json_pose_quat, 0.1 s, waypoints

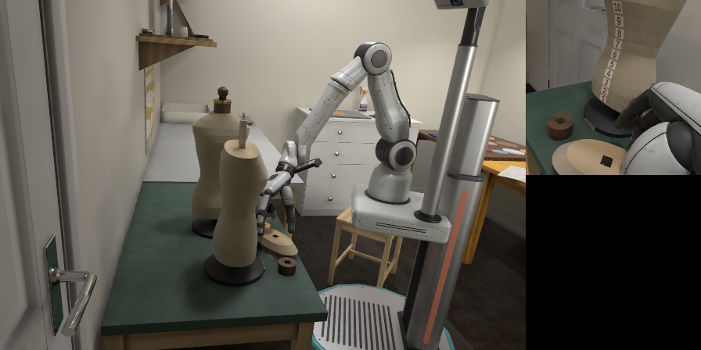R 424 373 64, -22 41 -89, 59 78 21, 77, tips 21 -1 177, 21 134 178, 9 62 105, -14 57 93, -31 55 85. Base. Camera 280 1464 608, 17 -93 -32, -97 -21 8
{"arm": {"position": [0.424, 0.373, 0.064], "rotation": [0.172, -0.288, -0.927, -0.167], "gripper": 0.077, "thumb": [0.021, -0.001, 0.177], "index": [0.021, 0.134, 0.178], "middle": [0.009, 0.062, 0.105], "ring": [-0.014, 0.057, 0.093], "little": [-0.031, 0.055, 0.085]}, "base": [0.000, 0.000, 0.000]}

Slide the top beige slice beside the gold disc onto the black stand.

{"arm": {"position": [0.424, 0.372, 0.065], "rotation": [0.170, -0.289, -0.927, -0.166], "gripper": 0.078, "little": [-0.030, 0.055, 0.085]}, "base": [0.000, -0.001, 0.000]}
